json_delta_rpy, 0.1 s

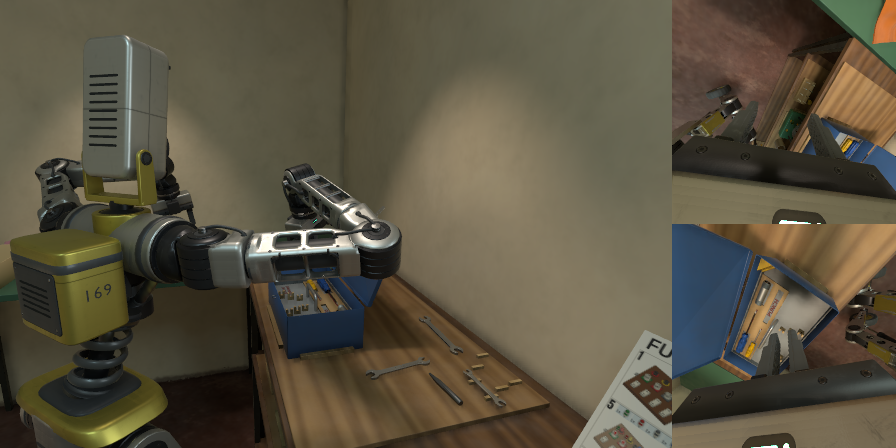R 365 -240 255, 26 0 -97, -97 0 -26, 13. L 364 240 254, 25 0 -97, 84 -50 22, 70. Base. Camera -410 -737 549, 85 48 -22, 49 -87 2

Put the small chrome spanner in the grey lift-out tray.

{"right": {"position": {"x": 1.5, "y": -11.8, "z": -4.9}, "rotation": {"roll": 0.0, "pitch": 0.5, "yaw": -1.0}, "grip": 0.22}}
